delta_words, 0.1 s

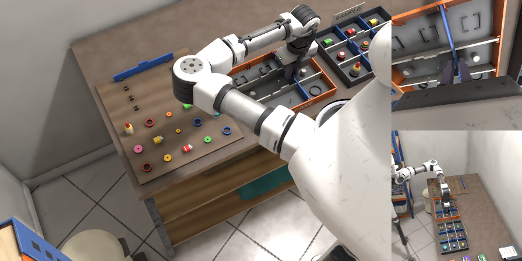R 239 1043 791, 0 100 0, 90 0 44, 15. Base. Camera 1085, -5 87 50, 100 5 0

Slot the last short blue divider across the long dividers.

R left 9 up 21 away 1 cw 1 B500500500
